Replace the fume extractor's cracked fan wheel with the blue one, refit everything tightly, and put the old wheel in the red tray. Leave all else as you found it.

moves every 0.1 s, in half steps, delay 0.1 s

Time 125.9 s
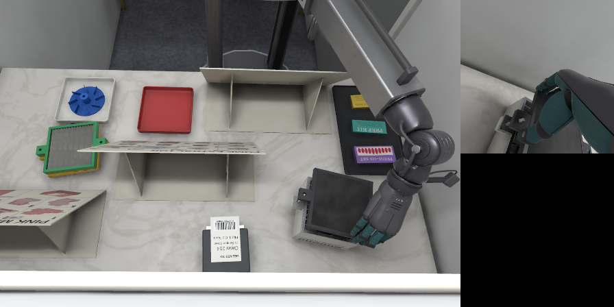C567 R589682284494600503465500406084t516497623i522594622m504596623r487599620l472591603e590631333

hold
hold
R496492498
R496488498
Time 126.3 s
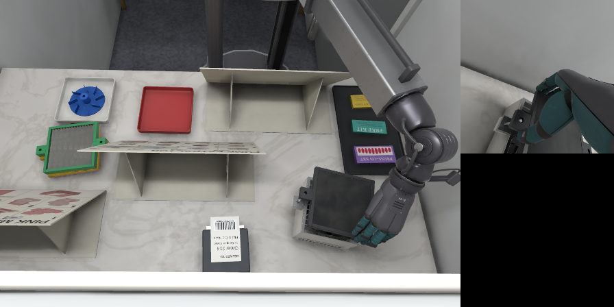C567 R589680284494600503465500407084t516497623i522594622m504596623r487599620l472591603e590630333

R496484498
R498480498
R498478498
R498478498t504567477i498465500
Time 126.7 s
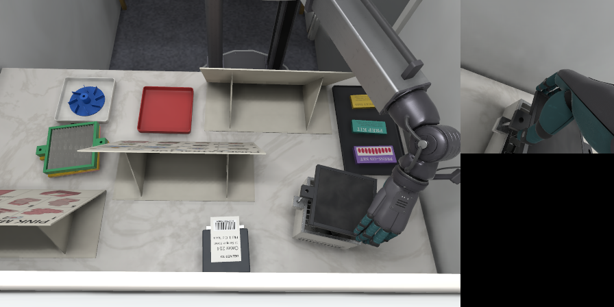C567 R589677284494600503464500407084t516497623i521594622m504596623r487599620l472591603e590627333

hold
R498494500
hold
hold
R480470503
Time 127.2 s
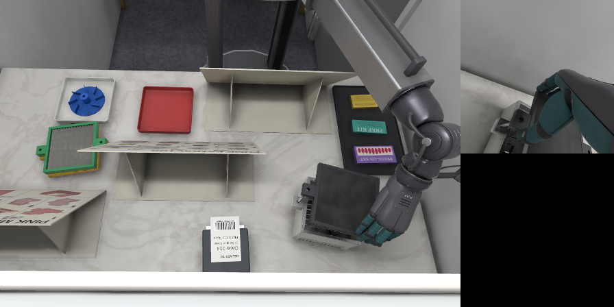C567 R589674283494600503464500407084t516497623i520594622m503596623r487599620l472591603e590625333

R460440507500498500500
R440424512500498498500
R430422514500498498500
R424422514500498498500
